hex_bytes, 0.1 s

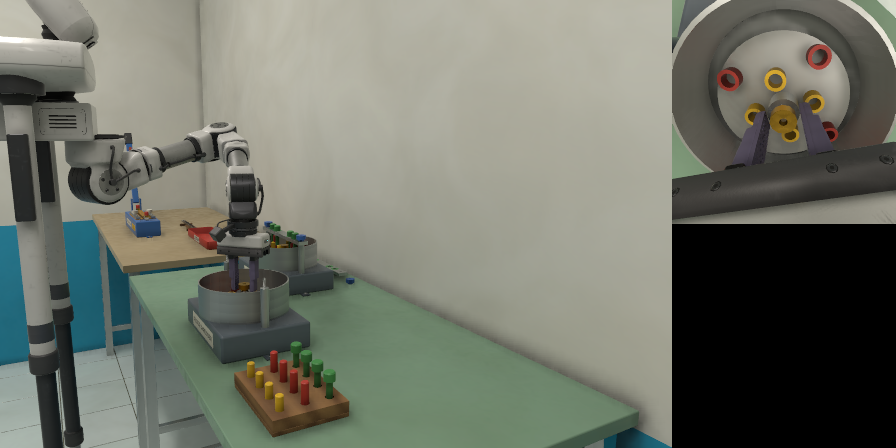R -209 352 1197, 0 100 -1, -96 0 30, 35. Base. Camera 1290, 0 17 99, 100 -1 0

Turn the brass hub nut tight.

800800800800800800DCB800800800
